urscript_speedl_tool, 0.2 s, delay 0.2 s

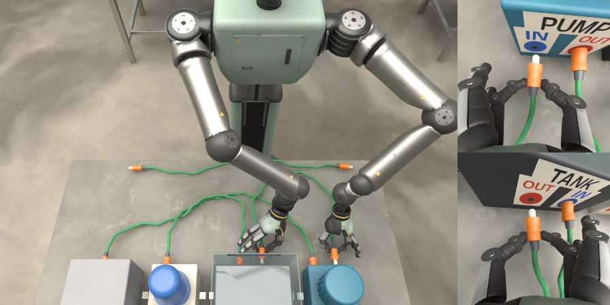R 103 1232 323, -32 76 -56, -92 -38 1, 16, tips 0 -18 143, 23 83 143, 0 17 145, -23 79 145. L 356 1228 321, -1 85 -53, -100 0 2, 18, tips 0 19 144, 23 -76 146, 0 -17 146, -23 -76 146. Base. Camera 1286, -1 86 50, 100 1 0

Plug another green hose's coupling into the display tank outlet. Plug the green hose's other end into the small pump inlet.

speedl(in_tool([-0.001, 0.005, 0.002, 0.00, 0.00, 0.00]), a=5) # right
rq_move(251) # right
set_thumb([0.000, 0.000, 0.000]) # right
set_index([0.000, 0.000, 0.000]) # right
set_middle([0.000, 0.000, 0.000]) # right
set_ring([0.000, 0.000, 0.000]) # right
speedl(in_tool([-0.001, 0.006, -0.005, 0.00, 0.00, 0.00]), a=5) # left
rq_move(250) # left
set_thumb([0.000, 0.000, 0.000]) # left
set_index([0.000, 0.000, 0.000]) # left
set_middle([0.000, 0.000, 0.000]) # left
set_ring([0.000, 0.000, 0.000]) # left
set_base([0.000, 0.000, 0.00])
